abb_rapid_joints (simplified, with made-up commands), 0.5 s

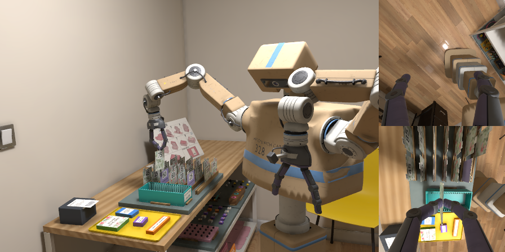R joints -16 134 -15 83 -66 47 -38, 263 -616 256, -10 2 -99, -62 78 8, 0, tips 0 -4 145, 0 7 146. L joints 144 46 -109 129 -83 40 -101, 287 291 295, 0 0 -100, 0 -100 0, 126, tips 0 75 146, 0 -74 147. Torso joints 480. Base. Camera 941 928 659, -47 -86 -18, -87 49 -5
T_ROB_R: MoveAbsJ [-15.5,133.8,-14.9,82.7,-66.2,47.0,-37.5], v10, fine, tool0;
T_ROB_R: g_MoveTo 0.0;
T_ROB_R: Set_thumb [0.0,-3.8,145.0];
T_ROB_R: Set_index [0.0,7.0,145.8];
T_ROB_L: MoveAbsJ [144.1,45.9,-109.1,129.2,-83.5,40.0,-100.5], v10, fine, tool0;
T_ROB_L: g_MoveTo 126.1;
T_ROB_L: Set_thumb [0.0,74.6,146.0];
T_ROB_L: Set_index [0.0,-74.0,146.6];
Set_torso [480.3];
Set_base [0.0,0.0,0.0];

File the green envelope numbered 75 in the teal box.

T_ROB_R: MoveAbsJ [-19.4,128.8,-7.2,85.6,-61.7,42.1,-29.2], v150, fine, tool0;
T_ROB_R: g_MoveTo 0.1;
T_ROB_R: Set_thumb [0.0,19.9,129.7];
T_ROB_R: Set_index [0.0,-27.5,121.4];
T_ROB_L: MoveAbsJ [144.0,45.9,-109.1,129.1,-83.5,40.0,-100.6], v10, fine, tool0;
Set_base [0.1,0.2,0.0];
